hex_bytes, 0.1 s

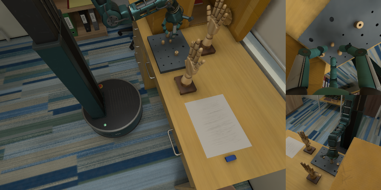R 150 664 786, 0 100 -1, -83 -1 -56, 37, tips 0 -27 152, 23 13 152, -23 13 152. Base. Camera 1512, -3 87 48, 100 3 0

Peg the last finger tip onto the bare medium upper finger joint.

7F97F7846800800800C02800800800800800800800800800800800800
